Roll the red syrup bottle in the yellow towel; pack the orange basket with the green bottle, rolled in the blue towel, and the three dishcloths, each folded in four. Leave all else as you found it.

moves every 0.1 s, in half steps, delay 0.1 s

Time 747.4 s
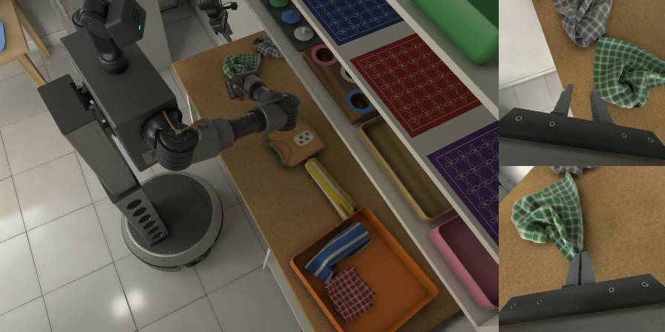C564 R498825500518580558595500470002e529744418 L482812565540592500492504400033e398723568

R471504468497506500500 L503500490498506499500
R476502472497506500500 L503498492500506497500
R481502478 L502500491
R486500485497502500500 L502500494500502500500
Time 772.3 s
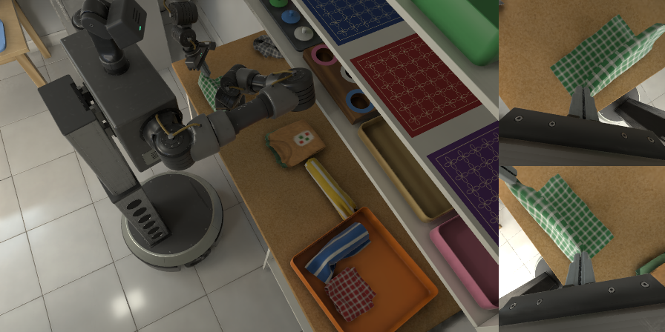C564 R487806464502592540600497503002e536712415 L461806507536593493469504405002e413716564

R528518519509516502500 L527518518496480495500
R530522520509516502500 L528522519498480493500
R530526520509514502500 L527528520498482493500
R528530519507514500500e505532486 L526532519498482493500
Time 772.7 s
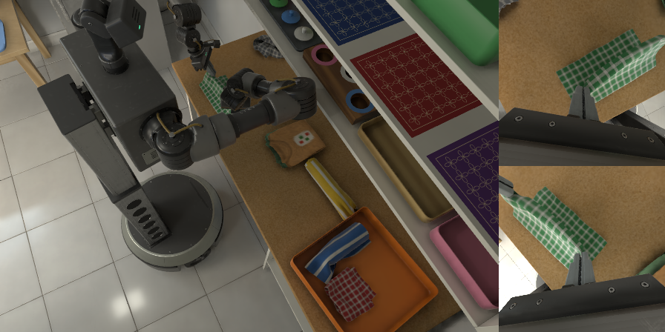C564 R493810469506589545600498491002e538719410 L467810511540591496484503401002e412721564

R526534519507514500500e504536488 L522534517496482495500
R524536518506512502500e502536487 L522536514496484495500
R522536514506510502500 L520536513496486495500
R517530510504508501500 L516530509498490496500
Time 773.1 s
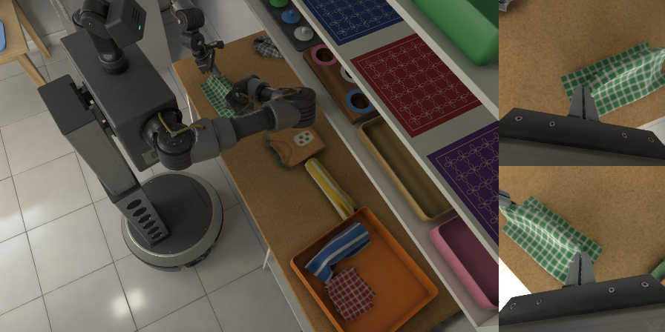C564 R499817473509587548598499483002e539726407 L472818514544590499496501400002e411728564

R512524507503506500500 L510522507500492497500
L505512504
R502504501
hold
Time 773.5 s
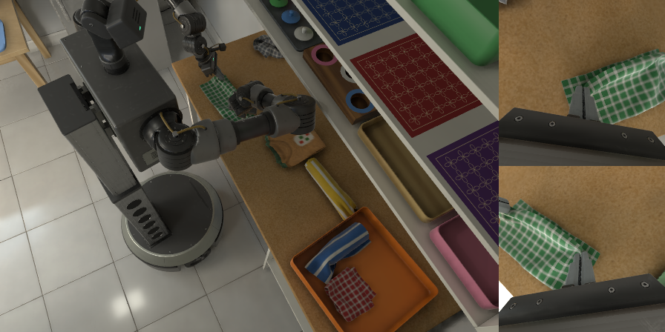C564 R501821474511586549598500479002e539730406 L474822515545589500500500400002e411731563

hold
hold
R502508501 L505506504
R503514502 L509514504
R505518504 L512518504
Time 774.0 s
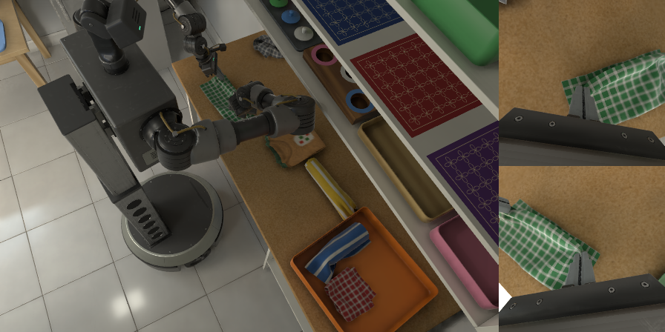C564 R501823474511586549598499479002e538731406 L475823516545589501500500400002e411732563

R505518504 L512516504
R505518504500500503500 L511516506
R503516502 L511516506498500499500
R502510501 L508510503
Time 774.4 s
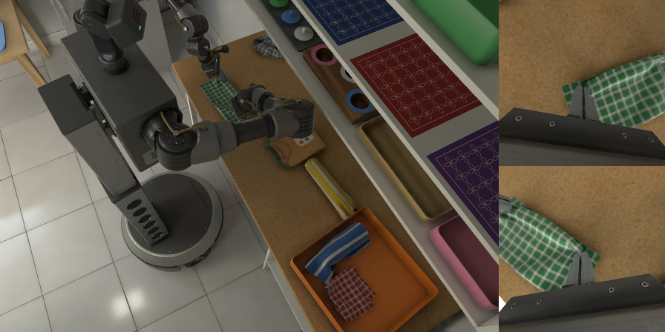C564 R502826475510587549598501479002e538734405 L477826517545589500500500400002e411735562

hold
hold
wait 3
R499500502
hold
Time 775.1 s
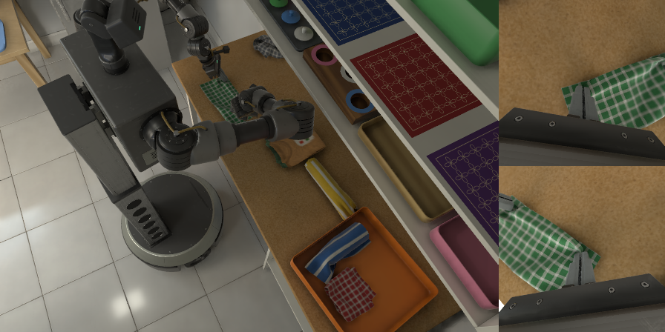C564 R502827475510587549598501479002e538735405 L478827517546589500500500400002e411735562

hold
hold
R503498500498500499518 L500500503502500501518
R507498498 L501500506e506492499
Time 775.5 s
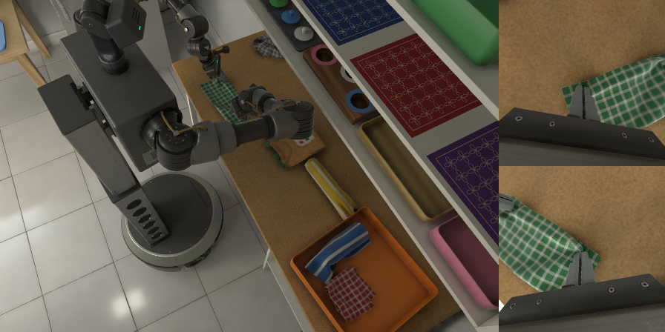C564 R502827475510587549598500479005e538734405 L478827517545589500500500400002e411735562

R510498497 L502500511e502490501
R514500495 L499500514
R521500496501500498500 L499500522
R529498494 L500498527
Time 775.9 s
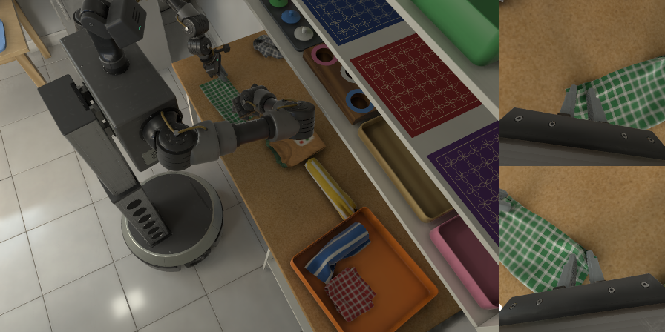C564 R505826475510587549598500480020e539734403 L478827520545589500500500400020e410734563

R533498492e510488480 L500496533
R533494492 L500492533
R526480495 L500480527
R516462495 L498462516
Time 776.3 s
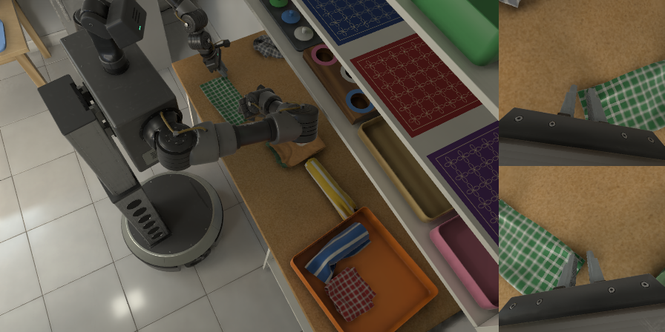C564 R511826474511587549598500479020e541732400 L478826526545589500500500400020e407733564

R498438493 L492440501
R482428491e504442508 L487428488e497448508
R482448494 L488448486
hold
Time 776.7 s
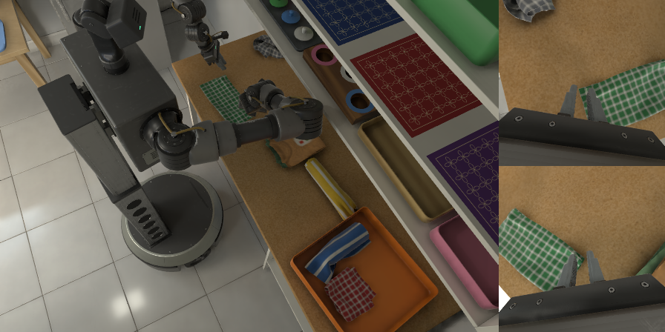C564 R510814472511586549598500480020e542724399 L476814526545589500500500400020e405725566

R498500499
hold
hold
hold
